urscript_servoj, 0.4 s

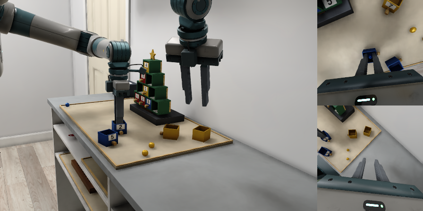R joints -28 138 -8 113 -32 20 -39, 562 -439 207, 31 22 -93, 58 -82 0, 34. L joints 73 5 -91 101 -107 91 85, 485 -93 43, 0 0 -100, -19 -98 0, 18. Torso joints 697. Base. Camera 85 -1043 395, 49 83 -26, 86 -50 3
servoj([-0.4962, 2.4145, -0.1407, 1.9787, -0.5512, 0.3503, -0.6811]) # right
rq_move(187) # right
servoj([1.2773, 0.0903, -1.5822, 1.7577, -1.8699, 1.5912, 1.4782]) # left
rq_move(219) # left
set_torso([0.697])
set_base([0.000, 0.000, 0.0000])

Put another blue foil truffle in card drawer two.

servoj([1.2605, 0.0894, -1.5968, 1.7440, -1.8897, 1.5762, 1.4696]) # left
rq_move(189) # left
set_base([0.000, 0.000, 0.0002])
